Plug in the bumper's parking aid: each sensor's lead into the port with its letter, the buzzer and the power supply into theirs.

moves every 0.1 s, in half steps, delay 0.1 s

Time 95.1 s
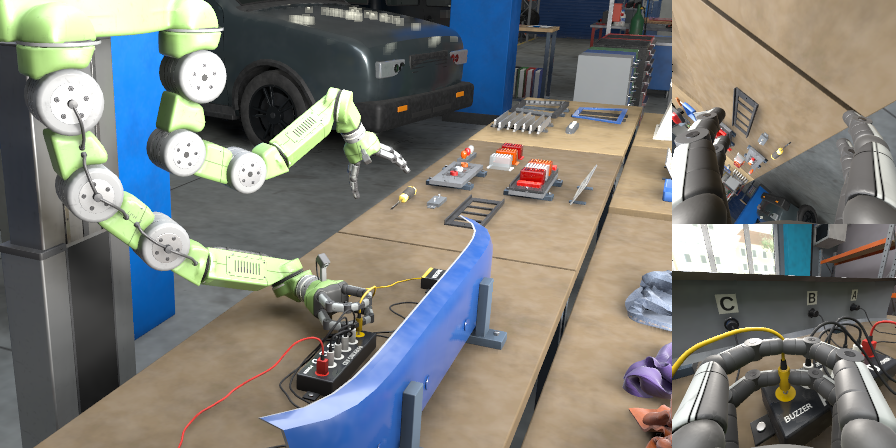C518 R519659593562498422422501438000t519494630i518505630m482510629r482489629e420628606 L534633756546582534413549499126t518574647i518426647m482426647r482574647e449614693

R498516499
R498518499
R496520499
R496522499
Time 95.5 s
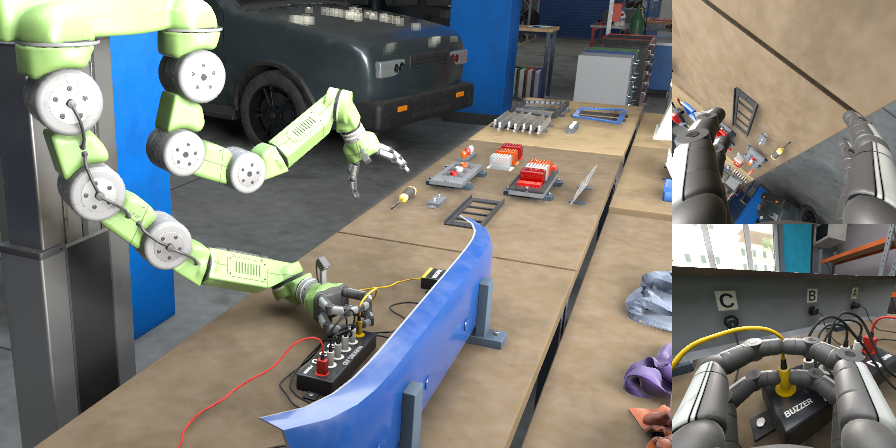C518 R519661593562498422422502438000t519494630i518505630m482511629r482489629e421628606 L534633756546582534413549499126t518574647i518426647m482426647r482574647e449614693

R496522499r500532472
R500500500500500500500
R498500499500500502500
hold
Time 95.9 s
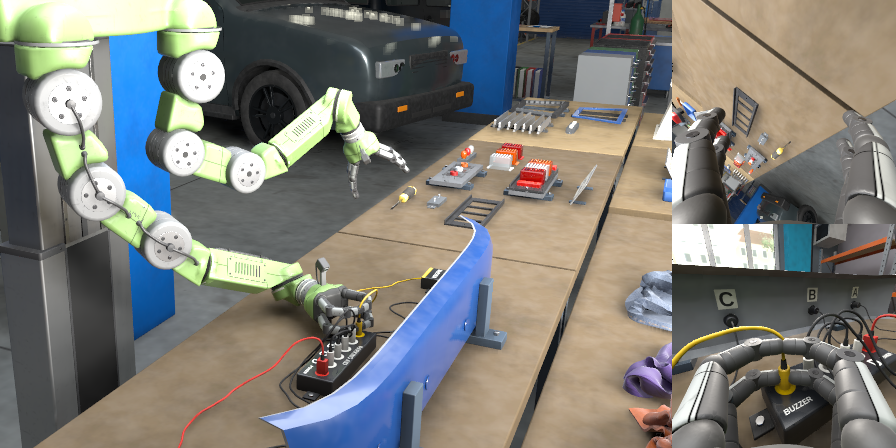C518 R519661593562498422422501438000t519494630i518505630m482511629r482490629e421628606 L534633756546582534413549499126t518574647i518426647m482426647r482574647e449614693

hold
hold
hold
R498500499500500500500
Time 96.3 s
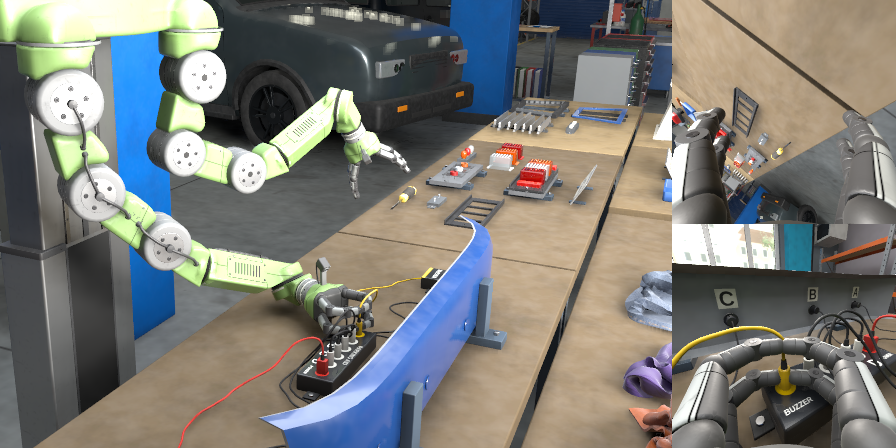C518 R519661593562499422422501438000t519494630i518505630m482511629r482490629e421628606 L534633756546582534413549499126t518574647i518426647m482426647r482574647e449614693

hold
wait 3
R498498499
hold
hold
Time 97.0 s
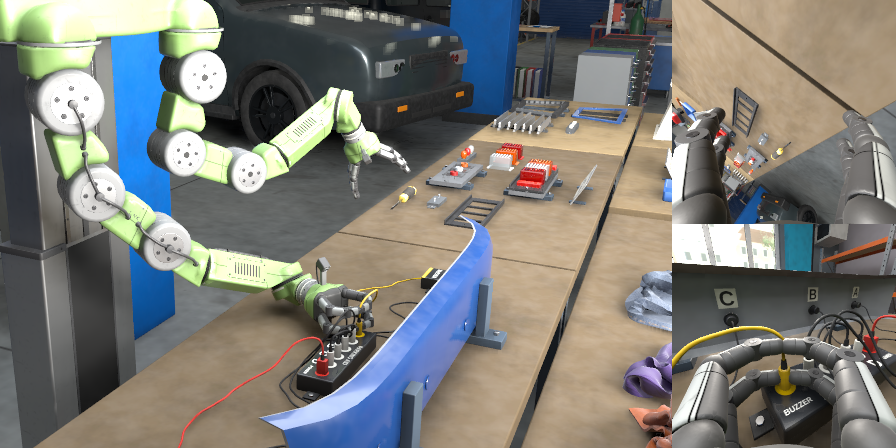C518 R519661593562499422422501438000t519494630i518505630m482511629r482490629e420628606 L534633756546582534413549499126t518574647i518426647m482426647r482574647e449614693

hold
Rt499521481i500468468m500468473r500531473
Rt499512489i500479481m500478484r500522484
Rt500496499i500500496m500496497r500503497
Rt500487502i500514500m500508501r500492501
Rt501487501i500516500m500510501r500490501
